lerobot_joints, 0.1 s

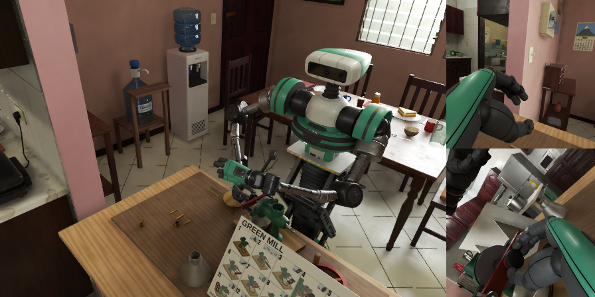R joints 24 60 -74 104 60 40 72, 398 -83 138, 17 98 5, 98 -18 12, 28, tips 15 24 125, 24 67 126, 6 67 126, -10 40 66, -21 39 60. L joints 48 8 -35 77 97 -53 -15, 516 -138 323, -28 -81 -52, -65 56 -52, 30, tips 15 -24 125, 23 -69 126, 6 -70 126, -10 -40 66, -21 -39 60. Torso joints 348. Base. Camera 1264 553 1026, -62 -58 -52, -70 71 4
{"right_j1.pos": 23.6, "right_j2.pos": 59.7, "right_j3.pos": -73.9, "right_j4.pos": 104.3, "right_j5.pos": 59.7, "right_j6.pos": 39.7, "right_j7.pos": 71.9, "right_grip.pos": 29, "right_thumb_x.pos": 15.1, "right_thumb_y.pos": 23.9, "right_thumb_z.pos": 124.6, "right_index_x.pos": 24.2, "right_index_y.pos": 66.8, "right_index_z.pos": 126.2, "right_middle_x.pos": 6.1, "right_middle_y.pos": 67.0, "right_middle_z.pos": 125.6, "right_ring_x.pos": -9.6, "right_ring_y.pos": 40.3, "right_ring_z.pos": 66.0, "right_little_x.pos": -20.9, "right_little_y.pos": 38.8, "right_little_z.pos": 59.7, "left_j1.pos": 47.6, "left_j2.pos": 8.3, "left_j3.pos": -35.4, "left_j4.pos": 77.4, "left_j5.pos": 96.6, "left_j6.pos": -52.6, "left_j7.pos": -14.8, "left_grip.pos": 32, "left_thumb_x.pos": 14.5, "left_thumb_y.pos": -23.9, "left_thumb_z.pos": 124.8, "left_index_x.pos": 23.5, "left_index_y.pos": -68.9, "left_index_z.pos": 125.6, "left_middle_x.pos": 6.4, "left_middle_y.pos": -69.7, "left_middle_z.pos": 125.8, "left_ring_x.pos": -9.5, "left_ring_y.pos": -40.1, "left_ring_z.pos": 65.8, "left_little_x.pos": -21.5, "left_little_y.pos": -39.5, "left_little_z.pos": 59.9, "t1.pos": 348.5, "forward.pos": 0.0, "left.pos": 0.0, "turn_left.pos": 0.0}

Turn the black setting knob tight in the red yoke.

{"right_j1.pos": 24.1, "right_j2.pos": 62.0, "right_j3.pos": -73.6, "right_j4.pos": 108.0, "right_j5.pos": 64.3, "right_j6.pos": 33.4, "right_j7.pos": 76.1, "right_grip.pos": 12, "right_thumb_x.pos": 15.1, "right_thumb_y.pos": 22.8, "right_thumb_z.pos": 124.5, "right_index_x.pos": 23.7, "right_index_y.pos": 65.3, "right_index_z.pos": 125.7, "right_middle_x.pos": 6.1, "right_middle_y.pos": 61.0, "right_middle_z.pos": 125.6, "right_ring_x.pos": -9.6, "right_ring_y.pos": 40.4, "right_ring_z.pos": 65.2, "right_little_x.pos": -21.1, "right_little_y.pos": 39.3, "right_little_z.pos": 59.3, "left_j1.pos": 47.6, "left_j2.pos": 8.3, "left_j3.pos": -35.4, "left_j4.pos": 77.5, "left_j5.pos": 96.5, "left_j6.pos": -52.6, "left_j7.pos": -14.7, "left_grip.pos": 31, "left_thumb_x.pos": 14.7, "left_thumb_y.pos": -23.9, "left_thumb_z.pos": 124.8, "left_index_x.pos": 23.5, "left_index_y.pos": -69.0, "left_index_z.pos": 125.6, "left_middle_x.pos": 6.3, "left_middle_y.pos": -69.8, "left_middle_z.pos": 125.8, "left_ring_x.pos": -9.5, "left_ring_y.pos": -40.2, "left_ring_z.pos": 65.9, "left_little_x.pos": -21.3, "left_little_y.pos": -39.5, "left_little_z.pos": 60.0, "t1.pos": 348.4, "forward.pos": 0.0, "left.pos": 0.0, "turn_left.pos": 0.0}
